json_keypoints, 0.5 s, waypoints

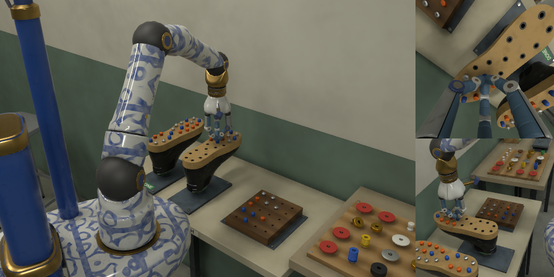R 462 301 187, -1 -1 -100, -61 79 0, 0, tips 0 -8 147, 7 4 148, -7 4 148. Base. Camera -112 -859 862, 37 80 -47, 90 -43 -2
{"arm": {"points": [462.6, 301.8, 306.6, 467.8, 293.0, 186.6, 455.5, 309.2, 186.6], "thumb": [0.0, -7.9, 147.3], "index": [7.0, 3.9, 147.8], "middle": [-7.4, 4.2, 147.7]}, "base": [0.0, 0.0, 0.000]}

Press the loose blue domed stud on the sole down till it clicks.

{"arm": {"points": [462.0, 302.3, 286.2, 467.1, 293.6, 166.2, 455.0, 309.5, 166.2], "thumb": [0.0, -0.4, 143.5], "index": [-3.6, -1.5, 142.0], "middle": [2.3, -1.6, 142.6]}}
